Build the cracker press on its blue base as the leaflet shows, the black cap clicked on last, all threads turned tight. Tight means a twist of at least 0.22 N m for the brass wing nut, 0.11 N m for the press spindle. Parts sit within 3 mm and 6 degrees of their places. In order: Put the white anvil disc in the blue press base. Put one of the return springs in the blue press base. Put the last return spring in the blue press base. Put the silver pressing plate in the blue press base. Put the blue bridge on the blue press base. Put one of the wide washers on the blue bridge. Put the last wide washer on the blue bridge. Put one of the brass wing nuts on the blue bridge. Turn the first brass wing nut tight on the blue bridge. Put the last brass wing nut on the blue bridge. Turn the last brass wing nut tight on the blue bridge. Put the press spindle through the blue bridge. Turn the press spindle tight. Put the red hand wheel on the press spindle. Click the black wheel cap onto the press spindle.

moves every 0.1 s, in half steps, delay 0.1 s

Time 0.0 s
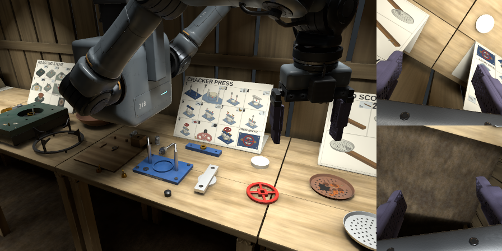C524 R553557360506600506600494496094e488493403 L607554490507599492401507509094e543491542

hold
R500500498
R502502494
R504508484498502498500
R504512474496504494500
R506512464496504492500
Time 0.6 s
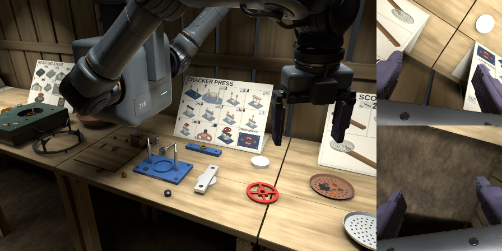C524 R553557359507600505600493496094e489494402 L607554490507599492401507509094e543491542

R508514452494504492500e516522490
R510518440490504492500e522528490
R512518434488504490500e522528492
R512516424486502488500e520530492
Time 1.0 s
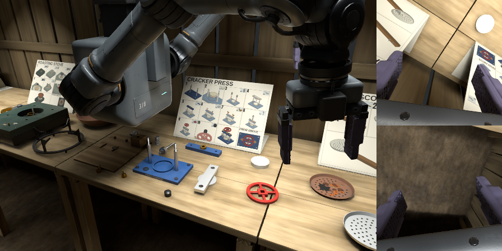C524 R555561348513599500599487493094e492498401 L607554490507599492401507509094e543491542

R513514418482500486500e522532492
R513510414476498486500e526536494
R515504410472494488500e526540496
R517498412470490490500e524542494
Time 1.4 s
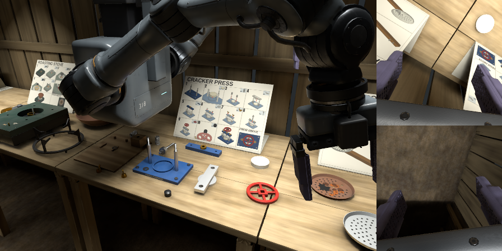C524 R558564330523596487597476496094e497505398 L607554490507599492401507509094e543491542

R519492416466486490500e528546496
R524488424464480492500e528550500
R530482434462474494500e526550500
R536480446460470498500e526550500
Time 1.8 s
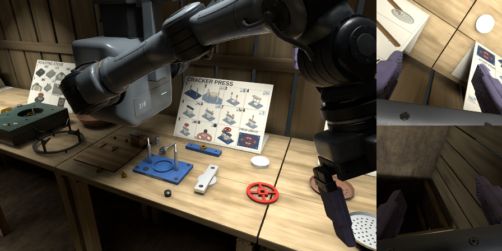C524 R562562312532589467595470513094e502515396 L607554490507599492401507509094e543491542

R544480462460466502500e524552504
R552482478462460504500e522554504
R558488494464456508500e518554508
R562496510466456510500e518552508
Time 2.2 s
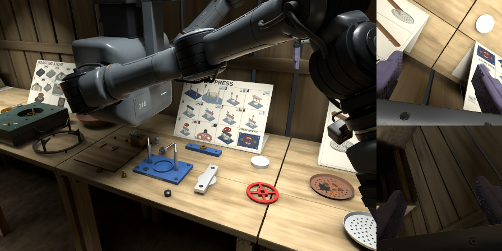C524 R572558303543577453586480546094e507526396 L607554490507599492401507509094e543491542

R566504524468454512500e518554508
R566514536470454514500e516552512
R562524546474454516500e514548514
R558530552480456518500e508544508
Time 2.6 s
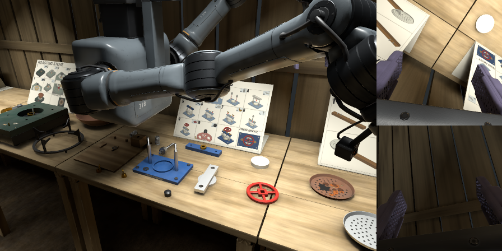C524 R586559308554569452565502576094e511538398 L607554490507599492401507509094e543491542

R552534554482458518500e510540506
R544542556486460516500e508542510
R536544554490466516500e504536508
R530538548490470514500e506530508
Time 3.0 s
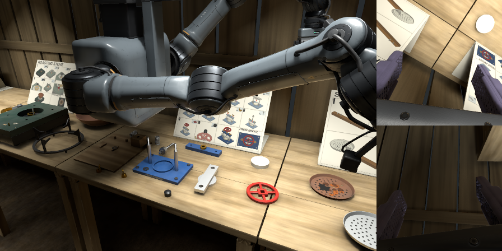C524 R598567321559571461535521591094e512547400 L607554490507599492401507509094e543491542

R524534542492474512500e504524508
R516530536496480510500e500516506
R510520524498486506500e502512504
R506512514498492504500e500512502
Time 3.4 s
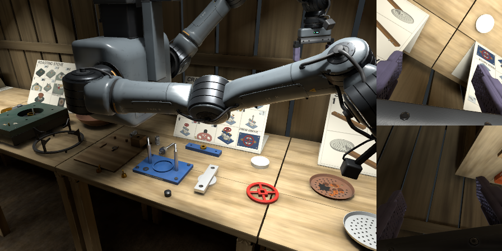C524 R603575330558575468514529595094e513552402 L607554490507599492401507509094e543491542

R502506506e500502502
Re500496502
hold
hold
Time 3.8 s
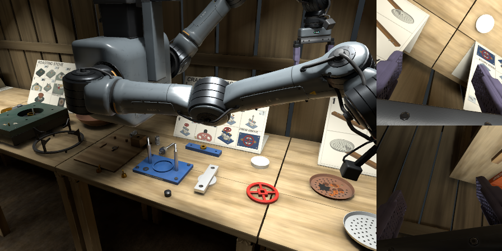C524 R604576332558575469510531595094e513553402 L607554490507599492401507509094e543491542

hold
hold
R498502496502502500500
R496508492502504498500
R494512488502508498500e498518498
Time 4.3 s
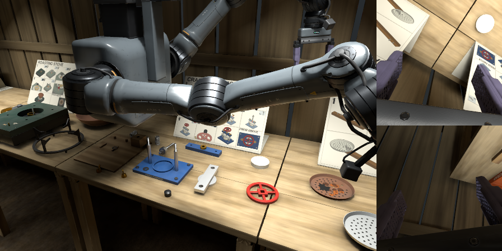C524 R603577332558576469511530595094e513553402 L607554490507599492401507509094e543491542

R490518486504512498500e498524496
R486520480506514498500e496522492
R484526476506516498500e496526492
R484530474506520496500e494530492
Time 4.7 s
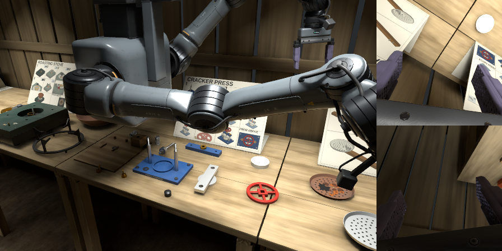C524 R601581328556576467520526594094e513558401 L607554490507599492401507509094e543491542

R480536474508522496500e494534492
R478536472508524496500e492534490
R478536468506526494500e490542492
R476530462502524492500e488546490
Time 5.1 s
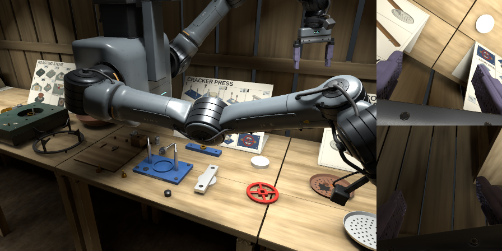C524 R597589322552576462538520590094e511565399 L607554490507599492401507509094e543491542

R484490452490518490500e486540484
R500432446472506490500e486526478
R514390452460496490500e486516476
R522372468454490492500e486512474
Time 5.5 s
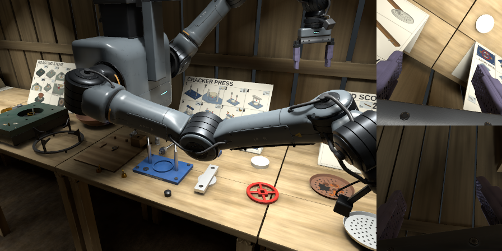C524 R595581311553566447548528583094e509573395 L607554490507599492401507509094e543491542

R528370488450484494500e486514474
R536374512448480496500e484518476
R540388530446478498500e480522474
R544420536438478502500e470536470
